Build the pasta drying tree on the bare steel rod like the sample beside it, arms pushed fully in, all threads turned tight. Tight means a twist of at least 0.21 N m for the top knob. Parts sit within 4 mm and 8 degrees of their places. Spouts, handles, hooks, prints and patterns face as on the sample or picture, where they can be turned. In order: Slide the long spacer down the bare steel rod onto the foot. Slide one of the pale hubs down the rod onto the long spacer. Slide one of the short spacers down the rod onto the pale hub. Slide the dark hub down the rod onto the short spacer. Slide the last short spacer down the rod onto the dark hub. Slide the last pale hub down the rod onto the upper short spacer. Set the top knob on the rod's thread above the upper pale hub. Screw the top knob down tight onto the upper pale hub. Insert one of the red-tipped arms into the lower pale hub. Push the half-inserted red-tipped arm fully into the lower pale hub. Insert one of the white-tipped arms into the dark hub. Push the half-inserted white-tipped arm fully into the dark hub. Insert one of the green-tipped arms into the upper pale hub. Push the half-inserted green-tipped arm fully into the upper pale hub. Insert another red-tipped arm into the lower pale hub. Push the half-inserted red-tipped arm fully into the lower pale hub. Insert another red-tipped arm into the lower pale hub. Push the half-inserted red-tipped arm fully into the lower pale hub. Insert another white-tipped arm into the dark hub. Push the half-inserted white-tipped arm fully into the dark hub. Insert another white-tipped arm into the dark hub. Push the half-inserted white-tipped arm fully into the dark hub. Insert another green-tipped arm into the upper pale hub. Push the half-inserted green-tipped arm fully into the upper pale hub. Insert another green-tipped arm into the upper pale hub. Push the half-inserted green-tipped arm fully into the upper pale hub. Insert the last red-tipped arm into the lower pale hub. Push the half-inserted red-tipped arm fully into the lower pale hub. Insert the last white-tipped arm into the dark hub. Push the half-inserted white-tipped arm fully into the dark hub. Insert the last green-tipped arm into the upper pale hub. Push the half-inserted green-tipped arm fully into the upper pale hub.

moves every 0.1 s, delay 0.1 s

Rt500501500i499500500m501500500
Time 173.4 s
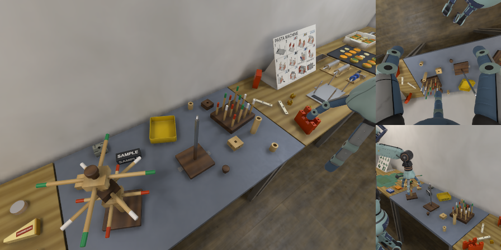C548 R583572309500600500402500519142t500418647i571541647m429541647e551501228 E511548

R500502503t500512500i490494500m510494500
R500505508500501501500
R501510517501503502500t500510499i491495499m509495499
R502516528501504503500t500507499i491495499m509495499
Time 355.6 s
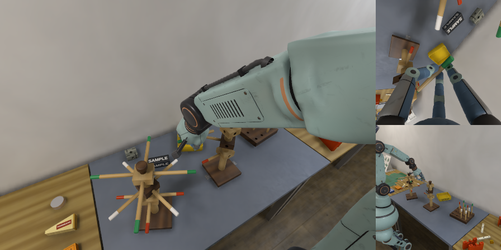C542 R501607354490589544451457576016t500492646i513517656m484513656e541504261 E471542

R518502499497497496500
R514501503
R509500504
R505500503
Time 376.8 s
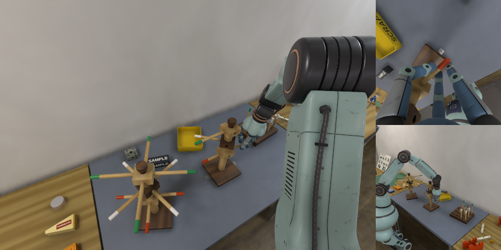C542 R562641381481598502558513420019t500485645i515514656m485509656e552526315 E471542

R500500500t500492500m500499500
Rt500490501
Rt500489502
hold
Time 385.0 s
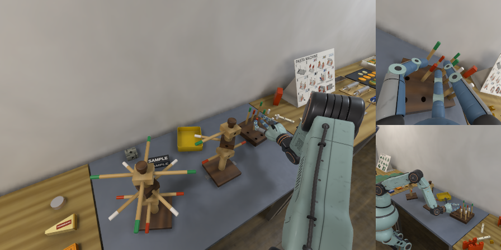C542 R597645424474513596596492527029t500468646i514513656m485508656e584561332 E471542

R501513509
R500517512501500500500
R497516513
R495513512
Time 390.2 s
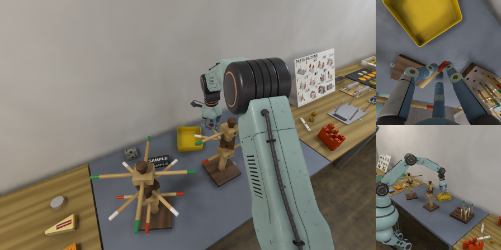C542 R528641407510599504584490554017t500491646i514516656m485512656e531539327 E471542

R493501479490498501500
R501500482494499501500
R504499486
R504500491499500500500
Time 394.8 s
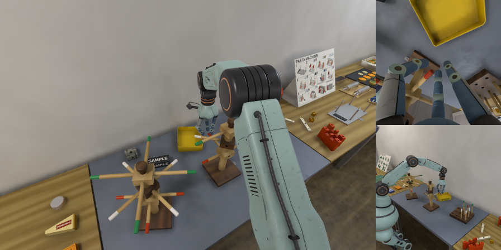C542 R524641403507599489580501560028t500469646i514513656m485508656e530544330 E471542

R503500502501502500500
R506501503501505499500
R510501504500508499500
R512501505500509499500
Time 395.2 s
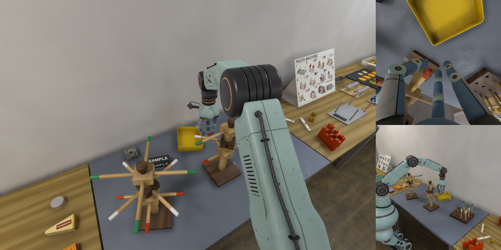C542 R525641403507599490582500557028t500469646i514513656m485508656e531544330 E471542

R512502502501508499500
R509501499501505500500
R506499494500502500500
R505499490
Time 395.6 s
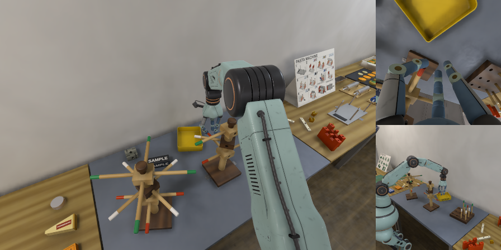C542 R530642404507599490588499547028t500469646i514513656m485508656e533544331 E471542

R505499490t500499500
R506500488
hold
R505500491
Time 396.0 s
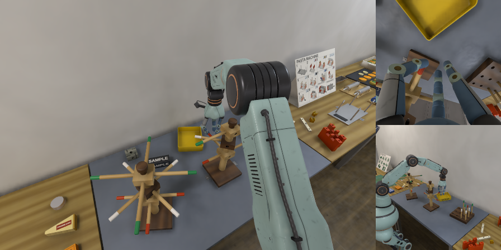C542 R531641402507599491589498546029t500469646i514513656m485508656e534541328 E471542

hold
hold
R506501490
R508501487
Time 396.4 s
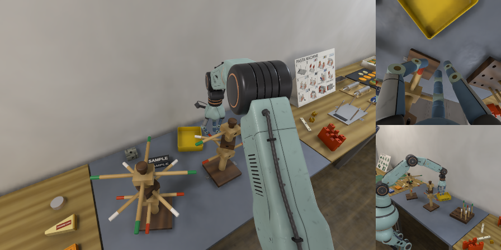C542 R531641401506599491589499545029t500468646i514513656m485508656e534541328 E471542

R508501486
R508501486
R507501488
hold
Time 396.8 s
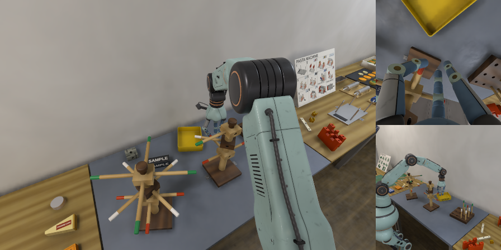C542 R533641399506599491589498545029t500468646i514513656m485508656e535539326 E471542

hold
R504501494
R501500500
R497496506
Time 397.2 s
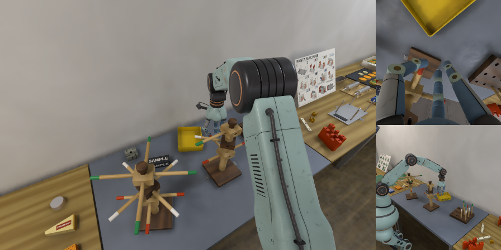C542 R533641399506599491590499544029t500468646i514513656m485508656e535539327 E471542

R494492512
R496487514503499500500
R503486512507501500500
R513486509511504501500
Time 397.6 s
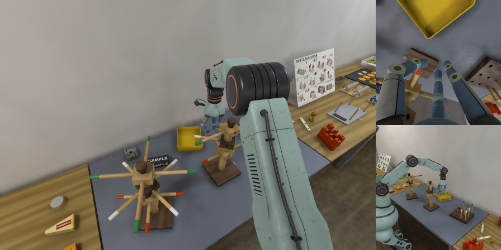C542 R531638404507599491589498546029t500468646i514513656m485508656e533542329 E471542

R521489507514506501500
R525493506516506501500
R527496505517506500500
R528497504517507500500
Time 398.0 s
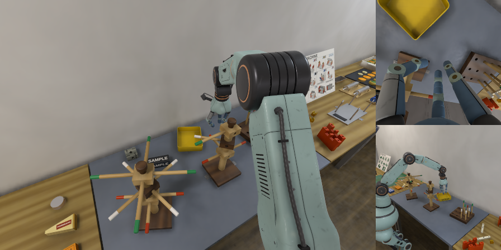C542 R538633408506599510592491538029t500468646i514513656m485508656e537533323 E471542

R528498503518507501500
R528499503518507501500
R529500503517507500500
R529500503517507500500
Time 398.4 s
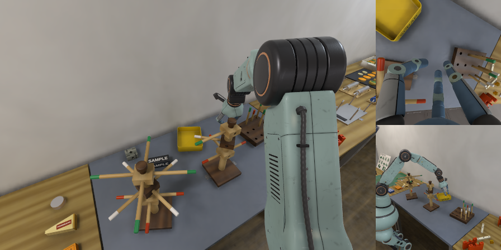C542 R551632410507593535595484525029t500468646i514513656m485508656e541526316 E471542

R528500502517507500500
R524501501514506500500
R519501501511505500500
R519500502511504499500
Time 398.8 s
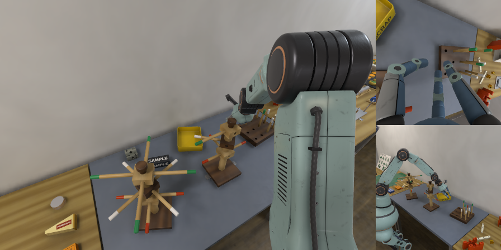C542 R562632412511583555597480511029t500468646i514513656m485508656e544523312 E471542

R521501502513505500500
R526502501515506500500
R529502501516507500500
R530502501517507500500
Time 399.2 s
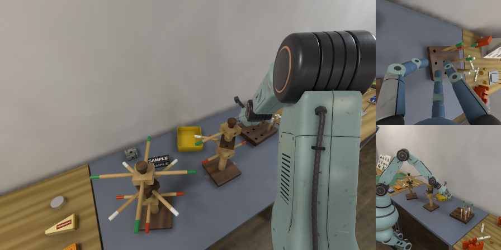C542 R572632413516571569598478499029t500468646i514513656m485508656e547523313 E471542

R529502501517507499500
R528502501517508499500
R528503501517508499500
R529504501517507499500
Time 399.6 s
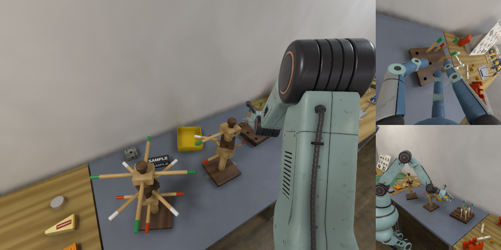C542 R585632414525551582597480483029t500468646i514513656m485508656e552527317 E471542

R528504502517507499500
R528505503518507500500
R527507504517507499500
R526509505515507499500
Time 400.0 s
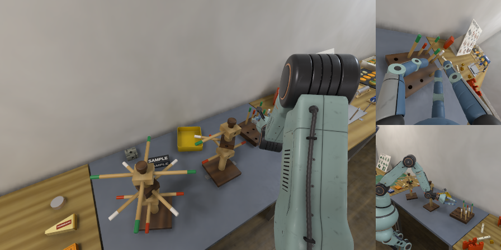C542 R597634415534529589594486469029t500468646i514513656m485508656e558537325 E471542

R522512507512505499500
R516514509508503500500
R510512508504502500500
R505508506
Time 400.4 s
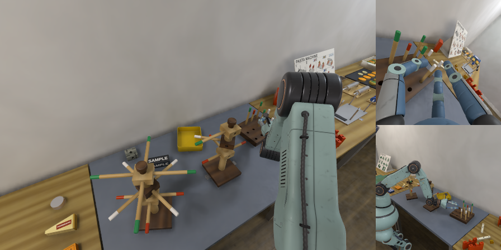C542 R607638418541513590591492460029t500468646i514513656m485508656e564549333 E471542

R501504503
R500502501
hold
hold
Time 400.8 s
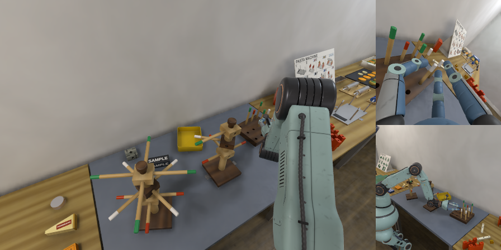C542 R608640419542512590591492459029t500468646i514513656m485508656e565552335 E471542

R502504501
R505508504
R507513507
R508517510
R506516512
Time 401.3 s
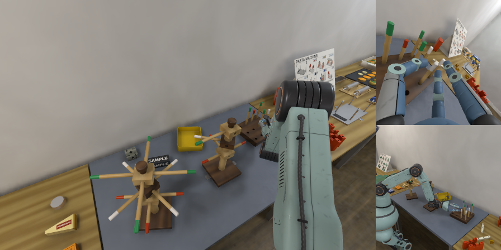C542 R610644421542512590591492459029t500468646i514513656m485508656e566555336 E471542

R504512512
R502508509
R501505506
hold
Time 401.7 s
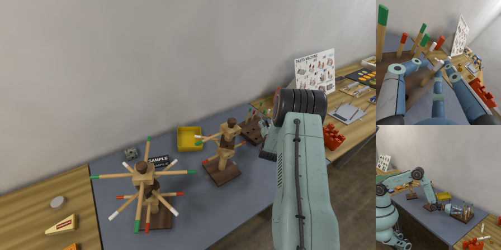C542 R612649426542512590591492459029t500468646i514513656m485508656e568562339 E471542

hold
R500500500
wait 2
Rt500507501
hold
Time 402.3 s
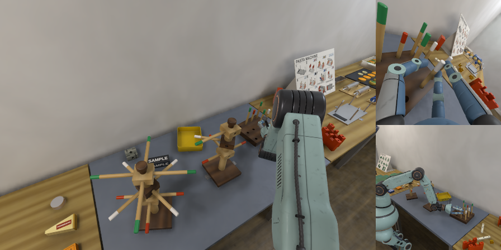C542 R612650426542512590591492459029t500468646i514513656m485508656e568563339 E471542

Rt500507501
Rt500509500
Rt500510499
Rt500510498
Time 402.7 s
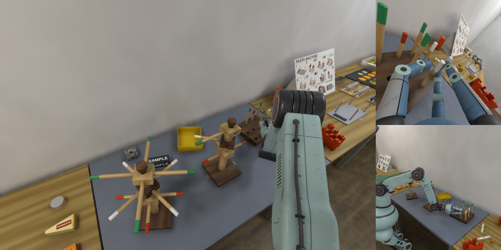C542 R612650426542512590591492459023t500478647i514513656m485508656e568563339 E471542

Rt500509498
Rt500507499
Rt500505501
Rt500504501
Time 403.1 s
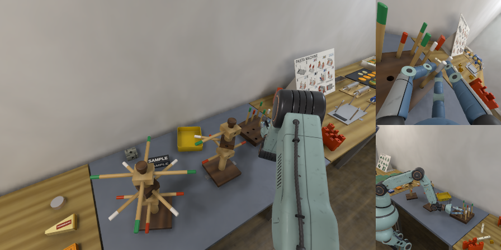C542 R612650426542512590591492459017t500487646i514514656m485510656e568563339 E471542

Rt500505501
Rt500507499
R500499500t500508497
R500495500t500507496
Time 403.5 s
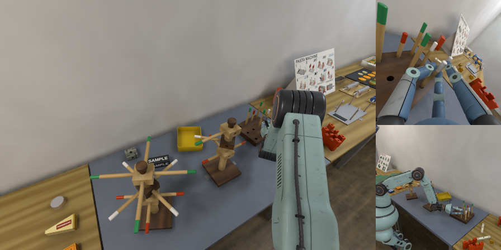C542 R612650426542512590591492459017t500489649i514515656m485511656e568563339 E471542

R500488499
R500478499
R499471499499500500500
R494474499495499502500
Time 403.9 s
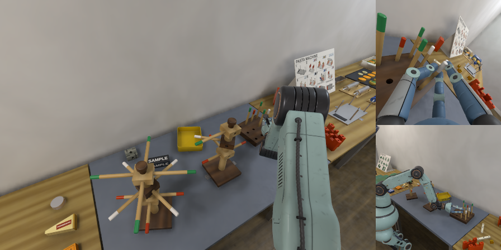C542 R612645426542512590591492459017t500491648i514516656m485512656e567558337 E471542

R488480499491498504500
R482484500487498505500
R479487499484498506500
R478490498483498507500
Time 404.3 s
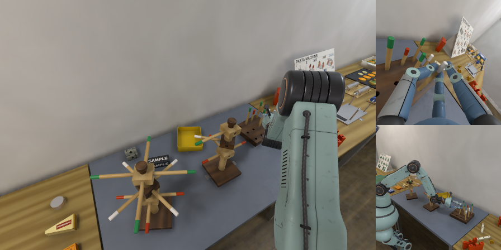C542 R607636426539525589592492462017t500491648i514516656m485512656e563545330 E471542

R477492497483497508500
R477493497483497508500
R477493497483498507500
R477494497483498507500
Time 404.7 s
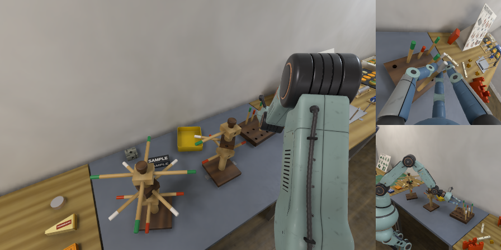C542 R598632424532550581594493467017t500491648i514516656m485512656e557534323 E471542

R476494497483497508500
R477495497483497508500
R476495496483497507500
R475496496483497507500
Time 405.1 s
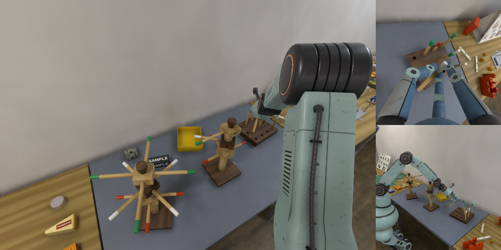C542 R587630423522571566596496472017t500491648i514516656m485512656e553529318 E471542

R475495496483497507500
R476495495483497507500
R475496494482497508500
R475496494482497508500
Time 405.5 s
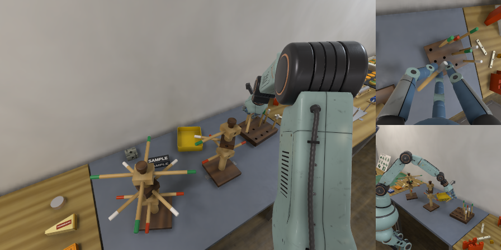C542 R577629420512587547597499477017t500491648i514516656m485512656e551528318 E471542

R476496494483497508500
R476496493483497507500
R475497492483498507500
R475497491483498507500
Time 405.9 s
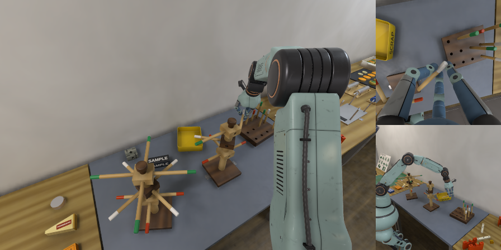C542 R566627417501597523598504481017t500491648i514516656m485512656e550533323 E471542

R476497489484497507500
R477496487484497507500
R478496486485498507500
R484498484490499505500
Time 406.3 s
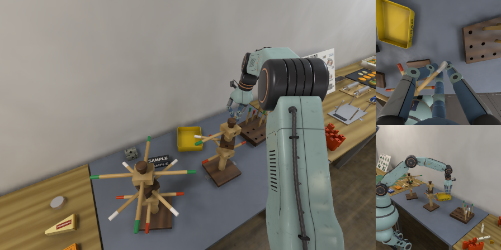C542 R555626411490600499598510483017t500491648i514516656m485512656e549540329 E471542

R489499483494499502500
R493499486497499501500
R496500491
R499500496
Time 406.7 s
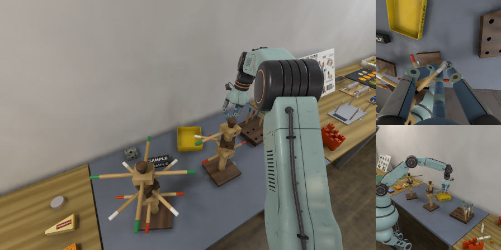C542 R549625404486598489598512483017t500491648i514516656m485512656e547539329 E471542

hold
hold
R500500499
R500499497
R499499496501500500500
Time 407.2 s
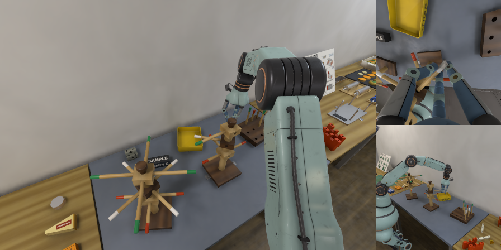C542 R549625403486598488598512483017t500491648i514516656m485512656e547538328 E471542

R499499495
R500500495
R500502495
R500501495
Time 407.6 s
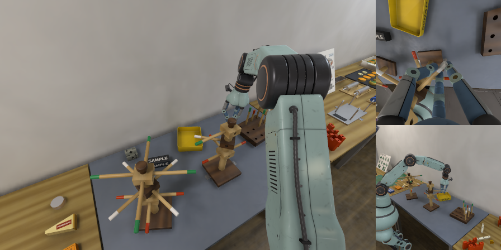C542 R548625401486598489598512483017t500491648i514516656m485512656e547536326 E471542

R499499495
R501499495
R502500495
R502501497
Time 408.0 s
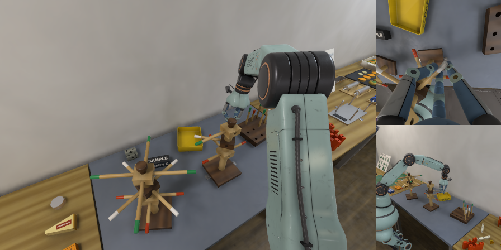C542 R548625399486598489598512483017t500491648i514516656m485512656e547534324 E471542

hold
hold
hold
Rt500495499
hold
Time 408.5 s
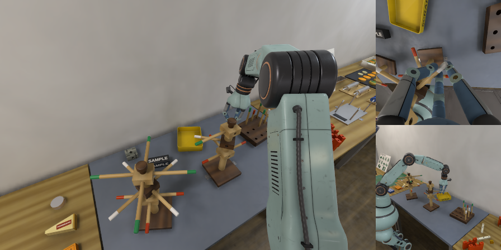C542 R549625398486598489598512483017t500491648i514517656m485511656e547534324 E471542

Rt500495499
Rt500495499
Rt500495499
Rt500494499
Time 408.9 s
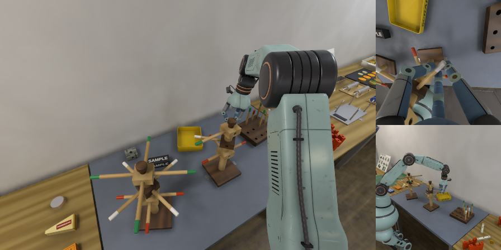C542 R549625398486598489598512483019t500484647i514513656m485509656e547534324 E471542

Rt500492500
Rt500491501
Rt500490501
hold
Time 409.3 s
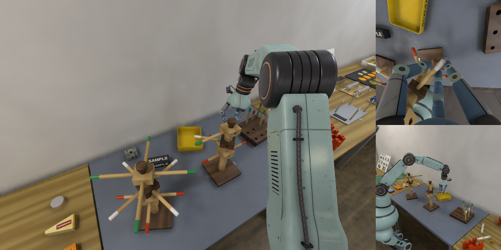C542 R549625398486598489598512483025t500475646i514513656m485508656e547534324 E471542

hold
R502500500t500499500
R504500502
R506500508
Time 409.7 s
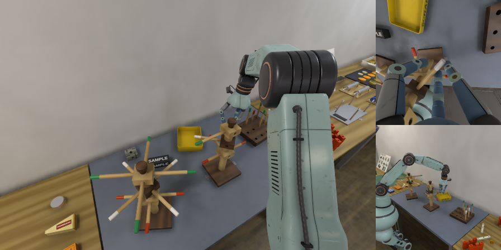C542 R549625398486598489598512483030t500468647i514513656m485508656e547534324 E471542

R507501515
R507501520t500499500
R507501520
R505501513
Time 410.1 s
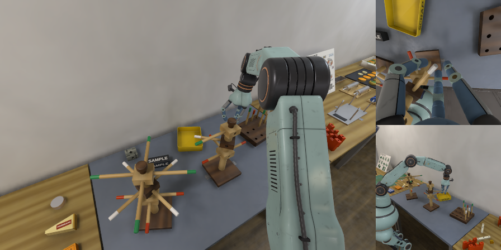C542 R552625404486598489598512483030t500468647i514513656m485508656e549539328 E471542

hold
hold
hold
R502500499500502500500
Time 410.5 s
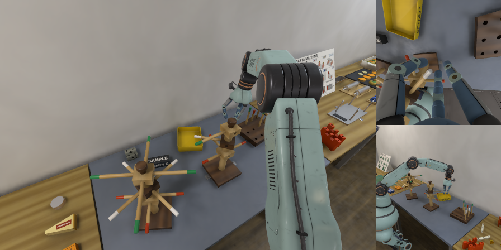C542 R553625407486598489598512483030t500467647i514513656m485508656e550542331 E471542

R505501497500505499500
R509502495499507499500
R511503493499509499500
R509503492499507499500
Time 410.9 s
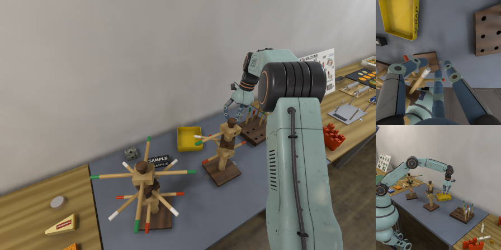C542 R555626406486598489597511477030t500467647i514513656m485508656e550541330 E471542

R504501491499504499500
R500499491
R498497491500501500500
R498497490
